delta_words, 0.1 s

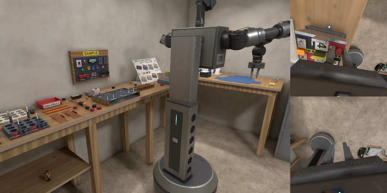R 912 288 1447, 0 100 0, 92 0 -39, 27. L 375 352 2064, 0 100 -1, 77 0 -64, 23. Base. Camera 1321, 0 30 95, 100 0 0

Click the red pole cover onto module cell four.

R down 1 L right 1 up 3 away 1 open 11 B500500500
